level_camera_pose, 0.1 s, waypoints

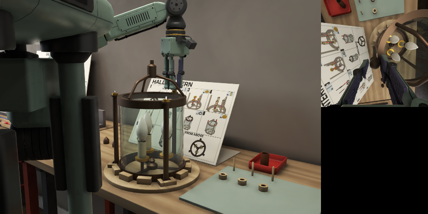R 48 92 973, 0 100 0, -76 0 -65, 31. Base. Camera 367, 0 18 98, 100 0 0
R512523493500600500424500435031 B500500500

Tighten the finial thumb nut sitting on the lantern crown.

R512523493500600500466500406031
